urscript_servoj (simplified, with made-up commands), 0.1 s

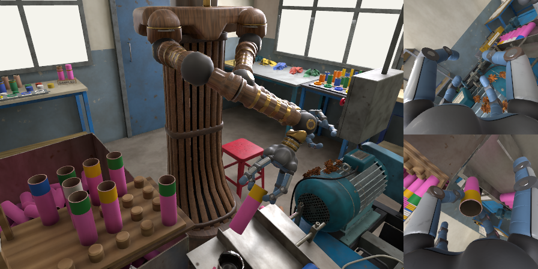R joints 11 95 -118 79 76 -101 59, 763 -165 1011, 13 -69 -71, 99 17 1, 46, tips 0 -33 178, 121 0 175, 0 33 178, -116 0 177. L joints -43 83 137 134 28 -116 -29, 644 246 1085, 97 -26 0, -26 -97 0, 79, tips 0 50 179, 49 0 179, 0 -49 179, -49 0 179. Torso joints 399. Base. Camera 1321 -666 1598, -80 40 -45, 44 90 1
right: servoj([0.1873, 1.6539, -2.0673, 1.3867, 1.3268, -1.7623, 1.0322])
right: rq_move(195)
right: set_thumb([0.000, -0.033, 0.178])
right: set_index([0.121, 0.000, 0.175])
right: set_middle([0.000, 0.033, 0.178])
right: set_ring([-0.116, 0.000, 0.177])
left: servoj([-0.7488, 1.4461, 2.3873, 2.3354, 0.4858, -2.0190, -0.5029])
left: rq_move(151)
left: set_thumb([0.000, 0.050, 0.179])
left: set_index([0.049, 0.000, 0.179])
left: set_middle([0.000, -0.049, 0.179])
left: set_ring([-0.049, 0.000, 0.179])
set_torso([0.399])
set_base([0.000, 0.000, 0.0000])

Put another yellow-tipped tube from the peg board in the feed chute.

right: servoj([0.1648, 1.6246, -2.0998, 1.3675, 1.3255, -1.7251, 1.0574])
right: rq_move(214)
right: set_thumb([0.000, -0.025, 0.175])
right: set_index([0.120, 0.000, 0.176])
right: set_middle([0.000, 0.022, 0.174])
right: set_ring([-0.116, 0.000, 0.176])
left: servoj([-0.7504, 1.4498, 2.3836, 2.3402, 0.4833, -2.0193, -0.5011])
left: rq_move(152)
left: set_index([0.050, 0.000, 0.179])
set_torso([0.397])
